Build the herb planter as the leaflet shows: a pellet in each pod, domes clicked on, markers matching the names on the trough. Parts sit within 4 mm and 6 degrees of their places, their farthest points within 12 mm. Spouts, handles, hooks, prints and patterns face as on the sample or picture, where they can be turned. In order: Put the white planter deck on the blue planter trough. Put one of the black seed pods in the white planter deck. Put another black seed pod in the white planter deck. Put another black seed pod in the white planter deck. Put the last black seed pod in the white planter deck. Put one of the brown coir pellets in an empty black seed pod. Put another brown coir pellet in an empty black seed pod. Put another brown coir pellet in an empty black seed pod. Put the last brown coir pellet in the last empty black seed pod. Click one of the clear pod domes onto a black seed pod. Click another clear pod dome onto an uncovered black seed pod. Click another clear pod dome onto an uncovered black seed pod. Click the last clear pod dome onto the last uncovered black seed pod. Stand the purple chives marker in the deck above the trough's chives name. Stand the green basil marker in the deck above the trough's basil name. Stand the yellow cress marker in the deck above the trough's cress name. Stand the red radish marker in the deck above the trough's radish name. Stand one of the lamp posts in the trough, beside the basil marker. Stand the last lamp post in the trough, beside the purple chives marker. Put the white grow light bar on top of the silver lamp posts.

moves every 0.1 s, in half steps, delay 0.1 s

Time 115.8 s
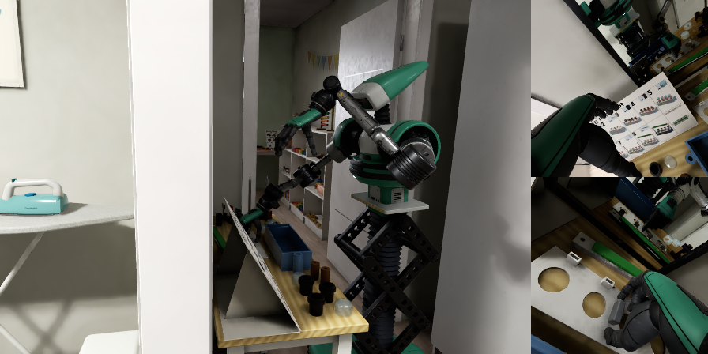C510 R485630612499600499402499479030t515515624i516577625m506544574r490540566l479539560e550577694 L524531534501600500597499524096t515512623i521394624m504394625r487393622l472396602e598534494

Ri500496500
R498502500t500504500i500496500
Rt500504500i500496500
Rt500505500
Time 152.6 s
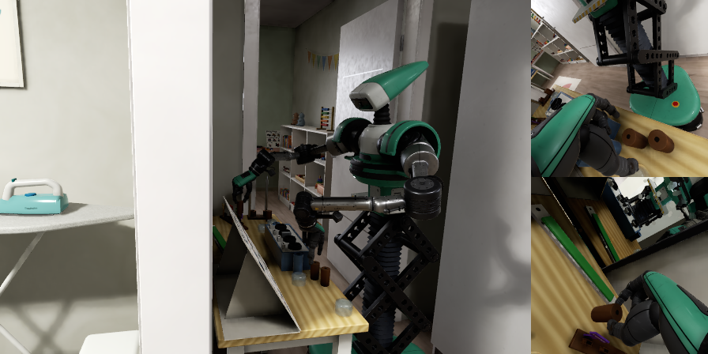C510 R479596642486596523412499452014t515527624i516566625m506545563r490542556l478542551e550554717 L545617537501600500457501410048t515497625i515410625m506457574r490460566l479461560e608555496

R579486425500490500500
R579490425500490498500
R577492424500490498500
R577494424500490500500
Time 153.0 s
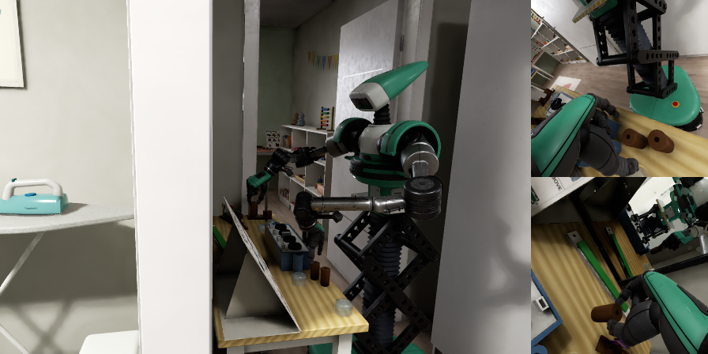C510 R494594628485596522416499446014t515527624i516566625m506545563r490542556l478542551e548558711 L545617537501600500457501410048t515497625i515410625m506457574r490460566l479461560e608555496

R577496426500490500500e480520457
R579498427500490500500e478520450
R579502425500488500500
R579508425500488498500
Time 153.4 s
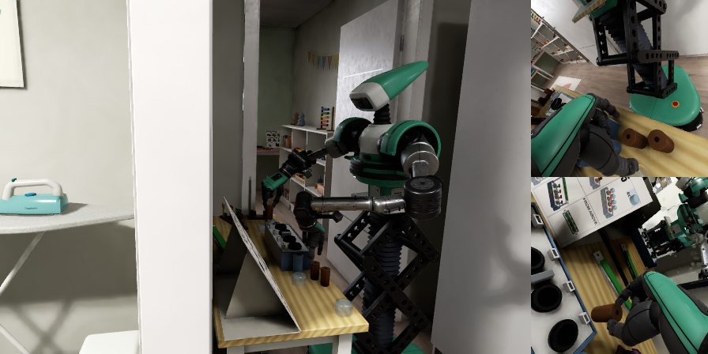C510 R510594612483596521420499440014t515527624i516566625m506545563r490542556l478542551e543563701 L545617537501600500457501410048t515497625i515410625m506457574r490460566l479461560e608555496

R569514433500490498500
R554522448500494500500
R533520468500496500500
R515510487
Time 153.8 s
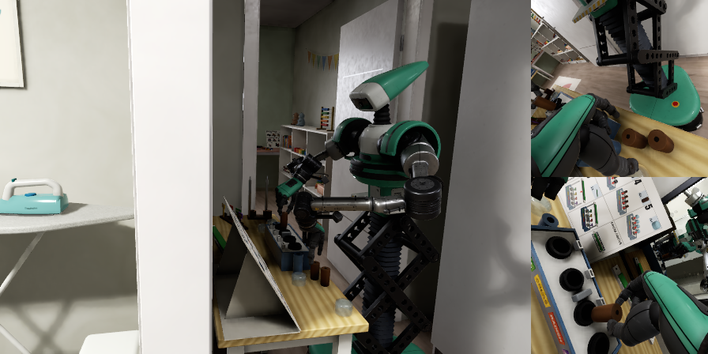C510 R522598601482596520423499436014t515527624i516566625m506545563r490542556l478542551e542569691 L545617537501600500457501410048t515497625i515410625m506457574r490460566l479461560e608555496

hold
hold
Rt503517496r500501500
R500506500 L500506500t500495500i500505500
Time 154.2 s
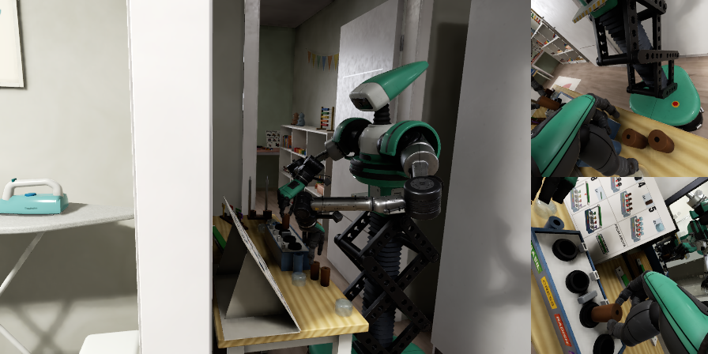C510 R522598601482596520423499436014t516527624i516566625m506545563r490543556l478542551e542569691 L545617537501600500457501410048t515497625i515410625m506457574r490460566l479461560e608555496

R500516500 L500518502t500490500i500511500
R500538502 L502524502t500489500i500512500
R500562500 L502522502t500490500i500511500
R500566500e514512509 L500514500t500492500i500505500
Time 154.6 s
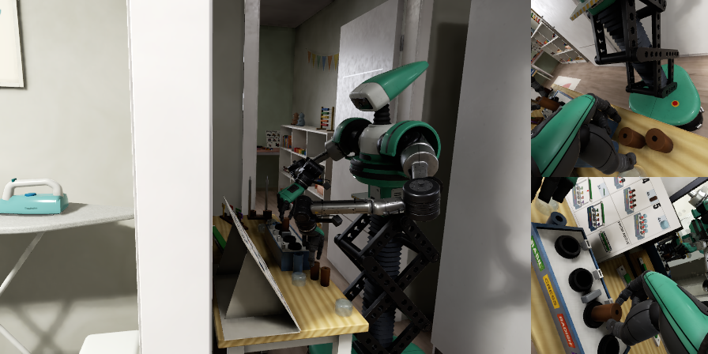C510 R522608601482596520423500436014t516527624i516566625m506545563r490543556l478542551e544571692 L545621538501600500457501410030t515485625i515424626m506457574r490460566l479461560e608557496

R500546500 Lt500498500i500503500
R500524500 Lt500498500
Li500504500
Lt500493499i500509499m500500499r500500499l500500499
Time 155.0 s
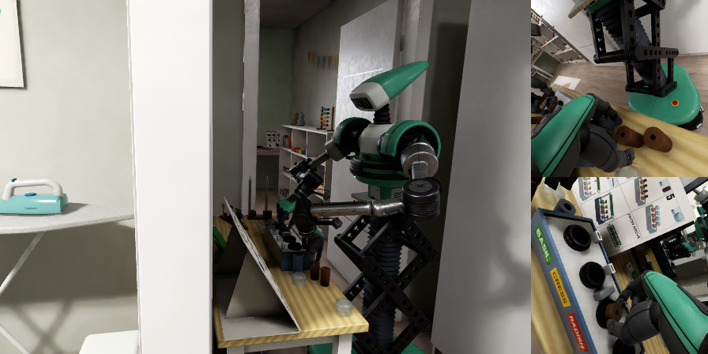C510 R521612601482596520423499436014t517526624i516566625m506545563r490543556l478542551e546572692 L545622538501600500457501410026t515482625i516426626m506457574r490460566l479461560e608557497

Lt500498500i499500500m500500501r500500501l500501500
hold
Rt500509498i501492498 Lt500497500i500503500r500500501
R502500502t500501500i500500501 Lt500490500i501512500
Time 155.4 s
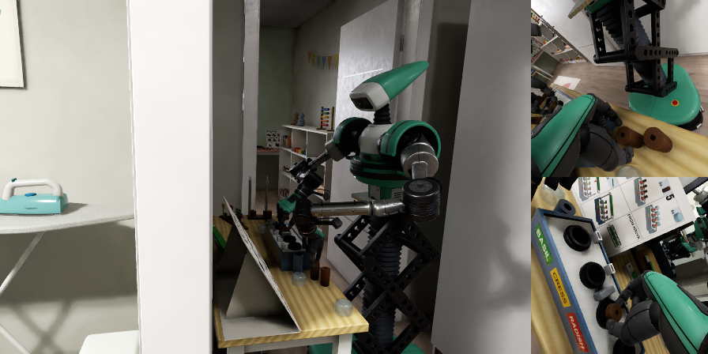C510 R521612601482596520423499436014t517526624i515566625m506545563r490543556l478542551e546572692 L545622538501600500457501410023t515480625i515427626m506457575r490460566l479461560e608557497

R500498502t500499500i500501500 Lt500488500
R500498500t500498500i500502500 Lt500494500i500503500
R500492500t500498500i500501499 Lt500494498i500505498m500500499r500500499l500499499
R500486500t500497500i500502500 Lt501488496i502512495m500500497r500500497l501500497
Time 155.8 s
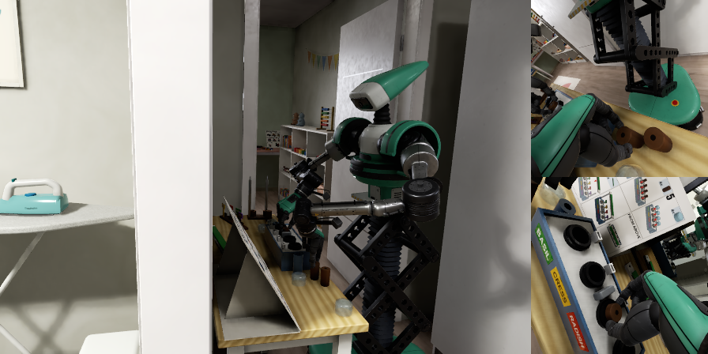C510 R522611601482596520423499436018t516524625i515568625m506545563r490543556l478542551e546572692 L545622538501600500457501410014t515474625i515433626m506457575r490460566l479461560e608557497

R498476510t500492500i500508500m500499504r500499504l500499503 Lt501485495i502517494
R497462524t499488500i500514500m500498507 Lm500500497r500500497l501500497
R491460553i500512500m500499509r500498507l501498506 Lt502482495i502517495m500500497r500500497l501500497
R486474585500502500500l500499504 Lm500500497
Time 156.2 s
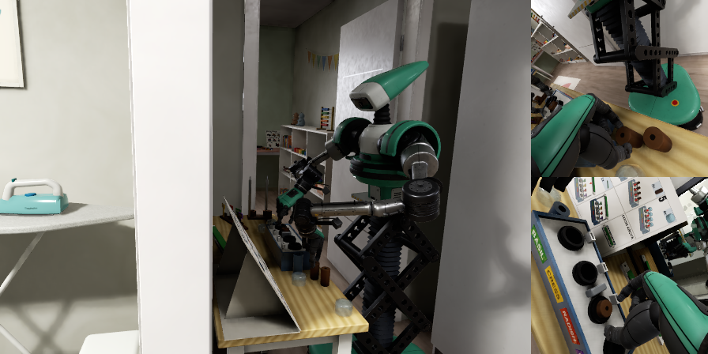C510 R521605606482596520423499436033t516514625i515580625m506543569r490542560l478540554e545569697 L545622538501600500457501410013t515474624i515435625m506457571r491460563l479461556e608557497

R483490609500504500500m500501504r500500503l500500503 Lm500500497r500500497l500500498
R482498615500504498500m500500502r500500502l500500502e546440610 Lm500500497r500500497l500500498
R482502615500504498500m500500502r500500502e554428605
R481504612500504500500 Lt501483495m500500497r499499497l500499498
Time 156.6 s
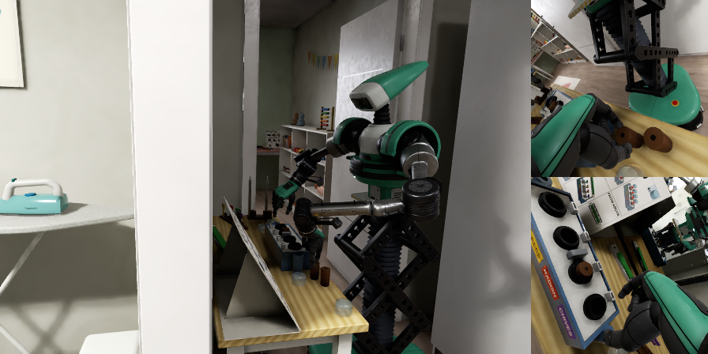C510 R517604632483596520422499438036t515511625i515582625m506543574r490541565l478540558e555557720 L545622538501600500457501410013t515474624i515434625m507457567r491460559l479461553e608557497

R483506613500504500500l501500501
R482508615500504500500r500499501 Lm500500497
R482510615500504500500
R482512615500504498500l500499501 Lm500499498r500499499l500499499
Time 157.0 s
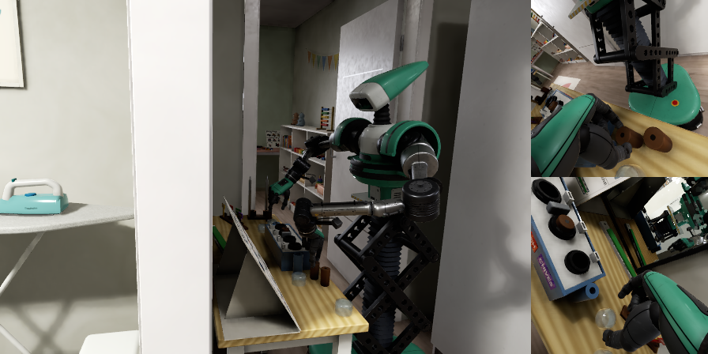C510 R513605652483596520420499440037t515511625i515582625m506543574r490540566l479540559e570539735 L545622538501600500457501410013t515474624i515434625m507457564r490459557l479460552e608557497

R480514614500504498500
R480516614500504500500
R483520613500504500500
R483522611500504500500 Lm500499499r500499499l500499500
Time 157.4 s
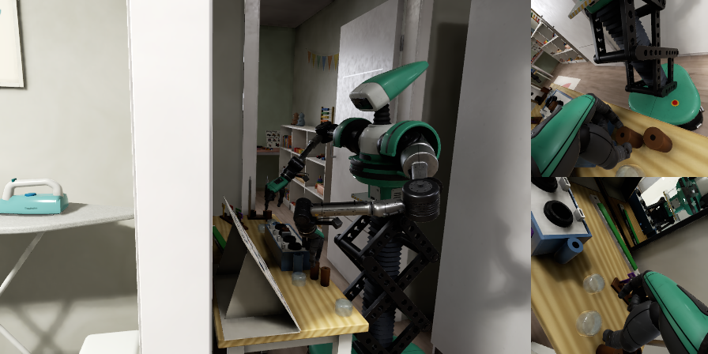C510 R509609676484596521419499442037t515511625i515582625m506543574r490540566l479539560e582522740 L545622538501600500457501410014t515474624i515434625m507456563r490458557l478459551e608557497

R483528599
R488532577500502500500
R492528549
R495514522
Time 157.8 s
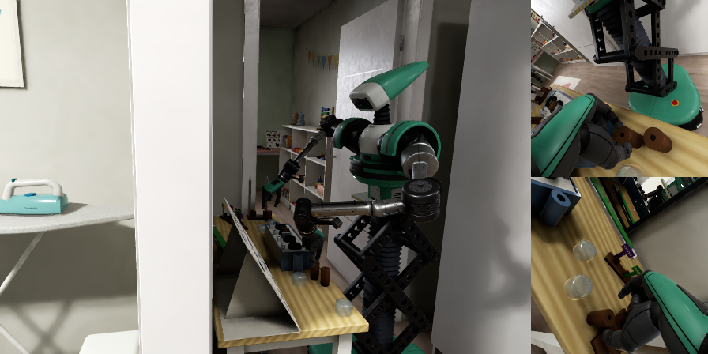C510 R507615693485597521418499443037t515511625i515582625m506543574r490540566l479539560e586518740 L545622538501600500457501410014t515474624i515434625m507455562r490458556l478458551e608557497

hold
hold
hold
hold
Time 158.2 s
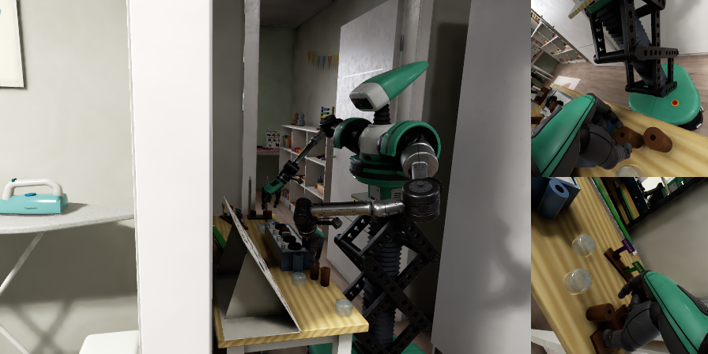C510 R507615693484596521418499443037t515511625i515582625m506543574r490540566l479539560e586518740 L545622538501600500457501410014t515474624i515434625m507455562r490458556l478458551e608557497

L500470502498502500500
L498442508
L491418523500504500500
R502500500 L485414542500506500500
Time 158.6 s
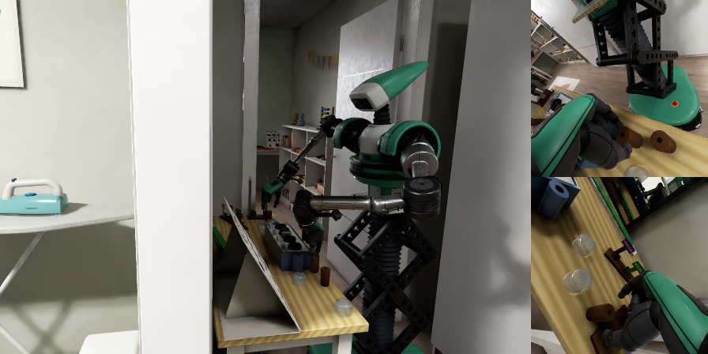C510 R507615693484596521418499443037t515511625i515582625m506543574r490540566l479539560e586518740 L544612540501600500456500410014t515474624i515434625m507455562r490458556l478458551e607554496

L475418560500508500500
L471430572500508500500e443496521
L466442583500508498500e433498529
L465454589500506498500
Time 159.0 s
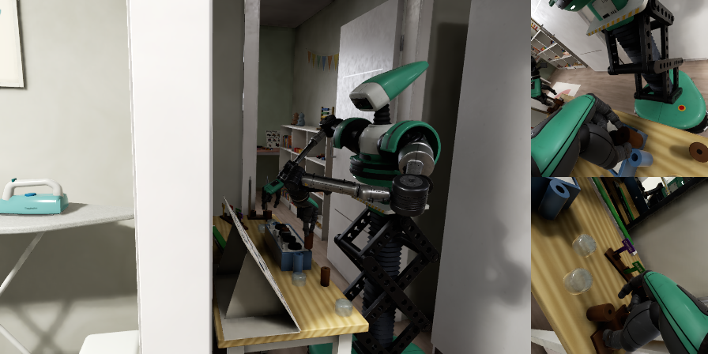C510 R507615693484596521418499443037t515511625i515582625m506543574r490540566l479539560e586518740 L538597554501600499451500413014t515474624i515434625m507455562r490458556l478458551e596553500

L464466595500506500500
L461480596500508500500
L461498596502508500500
L463518588502506500500
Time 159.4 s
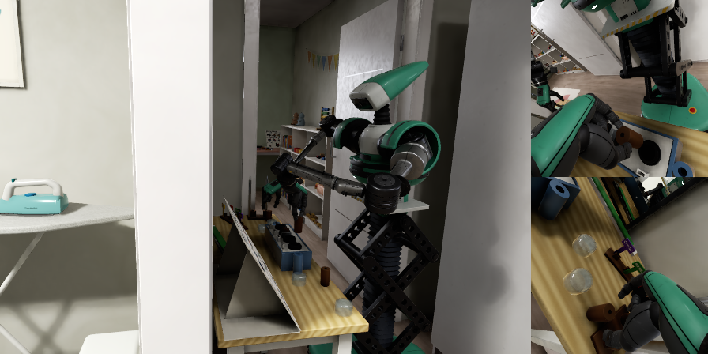C510 R507615693484596521418499443037t515511625i515582625m506543574r490540566l479539560e586518740 L529593576502600499446500416014t515474624i515434625m507455562r490458556l478458551e581556511

L474536564500504500500
L486544538500504502500
L495532513
L500512502
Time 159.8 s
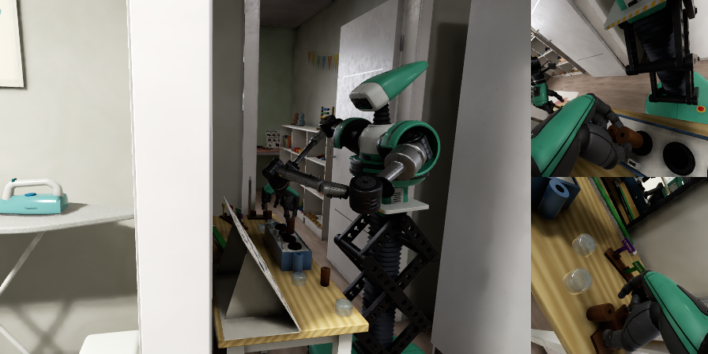C510 R507615693484596521418499443037t515511625i515582625m506543574r490540566l479539560e586518740 L526600583502600499444500417014t515474624i515434625m507455562r490458556l478458551e576559518

hold
hold
R498512500500502500500t500502500i500497500 L500510500
R496522499t500504500i500495500 L500524500
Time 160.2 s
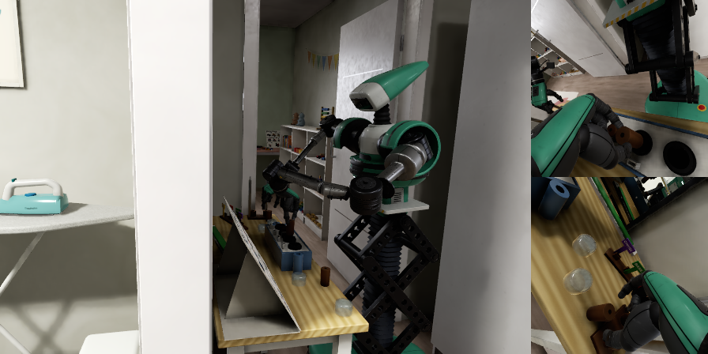C510 R507616693485596521418499443036t515511625i515582625m506543574r490540566l479539560e585518740 L526600583501600499444500417014t515474624i515434625m507455562r490458556l478458551e576559518

R498524500 L500552500e501510504
R500518500t500504500i500495500 L500568500
Rt500504500i500495500 L500558500
Rt500504500i500495500 L500534500500500500500
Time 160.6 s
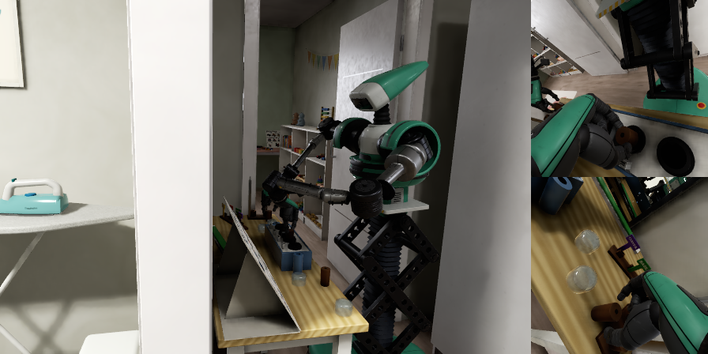C510 R506620693485596521417499444027t516517625i515575625m506543574r490540566l479539560e584521740 L526613583502600499444500417014t515474624i515434625m507455562r490458556l478458551e577562519

Rt500504500i500495500 L500514500
Rt500504500i500495500
Rt500505500i500495500
Rt500505500i500495500
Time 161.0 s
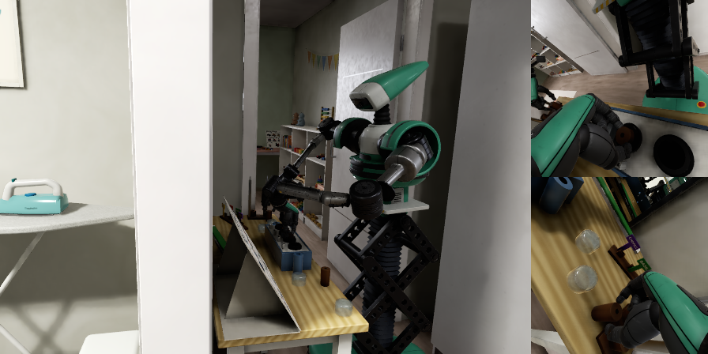C510 R506620693485596521417499444020t516522625i515569626m506543574r490540566l479539560e584521740 L526614583502600499444500417014t515474624i515435625m507455562r490458556l478458551e577563520

Rt499505500i499495500
Rt500505500i500495500
Rt500501500i500497500
Rt500507498i501493498m500500499
R500496498t501513497i502487496m500500497r500500497l501500498 Lt501487497i502513497
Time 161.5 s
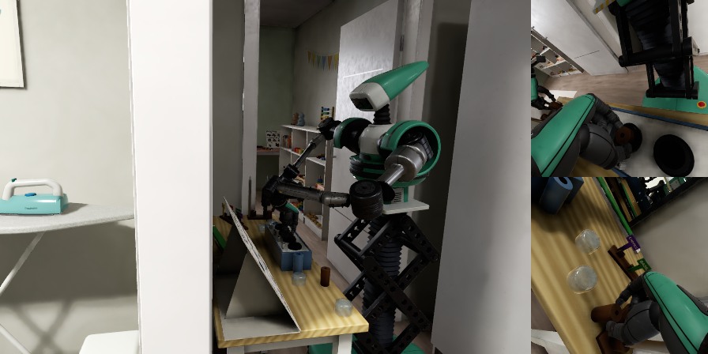C510 R506620693485596521417499444016t515524625i515566626m506543574r490540566l479539560e584521740 L526614583502600499444500417014t515474624i515435625m507455562r490458556l478458551e577563520

R502472490500494500500t501519495i502483494 L500500500t500495499i501504499
R503446478500486500500m500500497r500500497l501501497 L500498500t500501500i500499500
R508436451500476500500i503483495m500500497r500500497l501500497e513474499 Lt500501500i500499500
R514440423500470500500m500500497r500500497 L502496498t500502500i500498500
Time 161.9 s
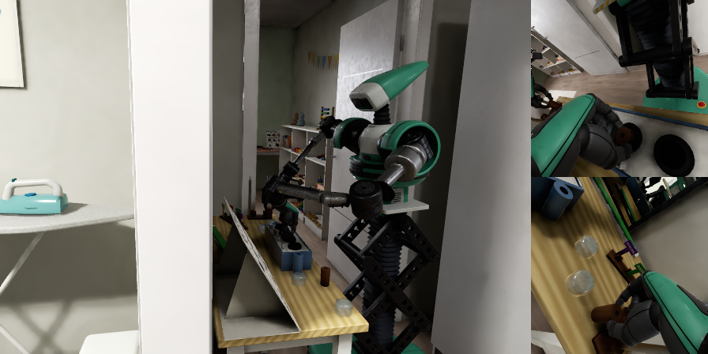C510 R507613690483596521421499438014t515525624i515565625m507544571r490540563l479539557e586517740 L526613583502600499444500417017t515475624i515433625m507455562r490458556l478458551e577563520

R516448405500466500500m500500497r500500497l500500498 L502490500t500502500i500498500
R517456399500464498500t502518495m500500497r500500497l500500498 L500482498t500506500i500494500m500501502r500501501l500501501
R518464395498464498500 L504468489t500511500i500488500m500501506r500503503l500500503
R518470395498466500500m500500497r500501497l500501498 L512458474500498500500t500511500i500487500m500500507r500502506l500501504
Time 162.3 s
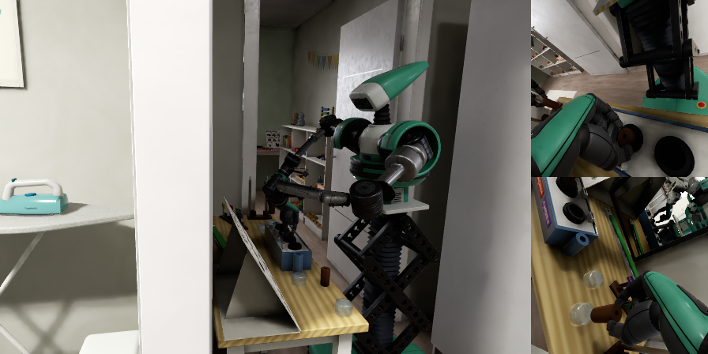C510 R511602667479596516441500419014t515526624i516565625m507544567r491540559l479539554e582520740 L527610582502600499444500417025t515481624i515427625m507456564r490459557l478459552e577562518

R518474393498466500500 L524466446500496500500m500500506l501503504
R519476392500464500500m500500497l500501498 L538482418500494500500m500500506l501502505
R519478390500464500500 L543496403500492500500m500501505r500500502
R517482389498466500500m500501498r499501499l500501499 L545504403500492500500r500500502e572482439
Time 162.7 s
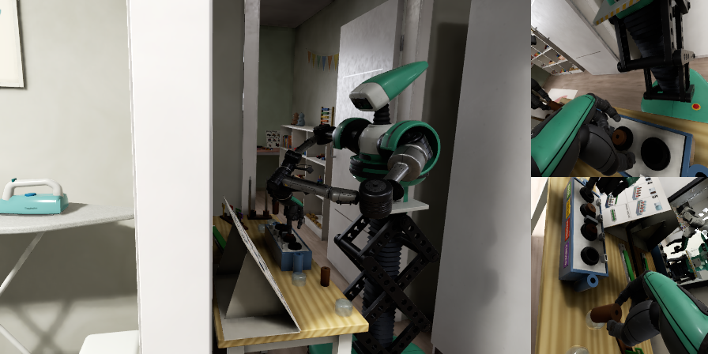C510 R514597645476597510464500407014t515526624i516565626m507544564r491541557l479540552e572536737 L533605567501600499447500415037t515489624i515418625m507456572r490460562l479461558e588559508

R517490391498466500500e433592449 L542510405500492498500r500500502l500500502e570478447
R515496397500466500500 L542512405500494498500r500500502e571478454
R514508415500470500500t502518495r500502499 L542516405500494500500r500500502e569478461
R511516437498478500500 L542518405500494500500r500500502e569476465
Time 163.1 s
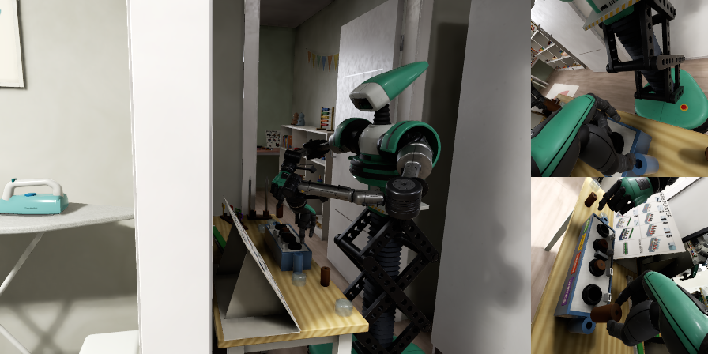C510 R517596624475597504486500401014t515526624i516565626m507545563r490542556l478541551e559553725 L542608548501600500452500412037t515489624i515418625m507456574r490460565l478461560e603555497

R507514465498488500500 L542524407500492500500e563476472
L539528412500492500500
L531534431500494500500
L522536454500496500500
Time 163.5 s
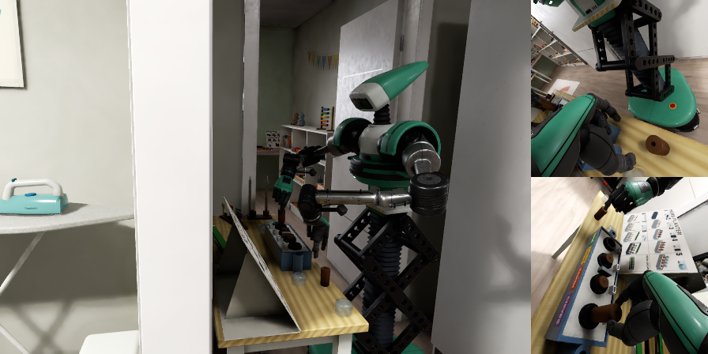C510 R518598619475597502492500400014t515526624i516565626m507545563r490543556l478541551e557556722 L549613531501600500456500410037t515489624i515418625m507456574r490460566l478461560e615550493

L511524476
hold
hold
hold
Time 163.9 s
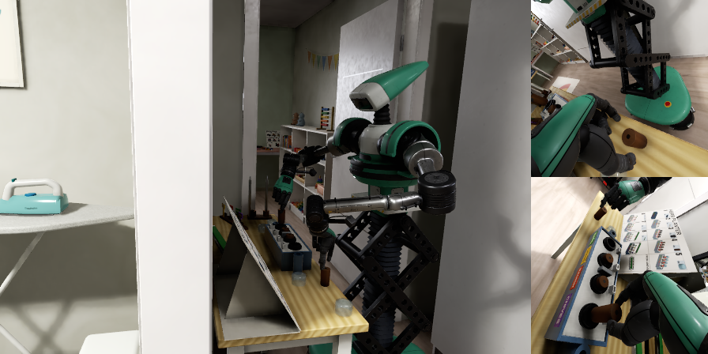C510 R518598619475597502491500400014t515526624i516565626m507545563r490543556l478541551e557556722 L552617527501600500457500410037t515489624i515418625m507456574r490460566l478461560e616550492

hold
hold
L502500502
hold
Rt503518495l500501500
